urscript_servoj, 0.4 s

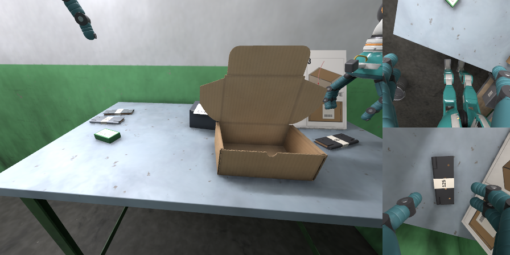R joints 61 81 -56 65 94 -83 -5, 475 -559 117, 1 1 -100, 100 6 1, 68, tips 0 -43 145, 12 42 146, -12 42 146. L joints 102 47 -68 72 -82 102 -42, 540 150 298, 0 0 -100, 0 -100 0, 126, tips 0 75 145, 12 -74 147, -12 -74 147. Torso joints 484. Base. Camera 196 -22 268, 86 -22 -47, -25 -97 0
servoj([1.0565, 1.4059, -0.9850, 1.1431, 1.6326, -1.4462, -0.0869]) # right
rq_move(117) # right
set_thumb([0.000, -0.043, 0.145]) # right
set_index([0.012, 0.042, 0.146]) # right
set_middle([-0.012, 0.042, 0.146]) # right
servoj([1.7728, 0.8227, -1.1844, 1.2545, -1.4247, 1.7760, -0.7336]) # left
rq_move(0) # left
set_thumb([0.000, 0.075, 0.145]) # left
set_index([0.012, -0.074, 0.147]) # left
set_middle([-0.012, -0.074, 0.147]) # left
set_torso([0.484])
set_base([0.000, 0.000, 0.0000])

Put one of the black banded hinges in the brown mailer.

servoj([0.9777, 1.3379, -1.0052, 1.0409, 1.6275, -1.3330, -0.1620]) # right
set_thumb([0.000, -0.044, 0.145]) # right
servoj([1.7774, 0.8268, -1.1821, 1.2590, -1.4240, 1.7784, -0.7309]) # left
set_torso([0.483])
